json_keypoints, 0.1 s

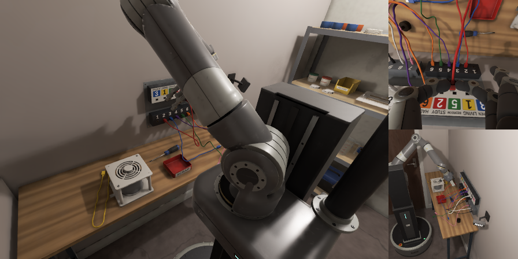R -181 -587 1149, -1 -47 -88, 100 -1 0, 8, tips 0 -18 157, 30 92 177, 0 14 160, -30 92 177. Base. Camera 359 144 1562, -54 -64 -55, -79 61 7
{"arm": {"points": [-179.7, -530.5, 1255.0, -195.1, -586.6, 1149.1, -166.6, -586.9, 1149.0], "thumb": [0.0, -17.8, 157.0], "index": [30.3, 91.7, 177.3], "middle": [0.0, 13.9, 160.0], "ring": [-30.3, 91.6, 177.4]}, "base": [0.0, 0.0, 0.000]}

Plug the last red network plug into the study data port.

{"arm": {"points": [-209.2, -548.3, 1243.7, -220.7, -604.7, 1137.9, -200.7, -605.0, 1137.8], "thumb": [0.0, -7.8, 151.0], "index": [30.3, 93.7, 176.3], "middle": [0.0, -2.1, 151.0], "ring": [-30.3, 93.6, 176.4]}}
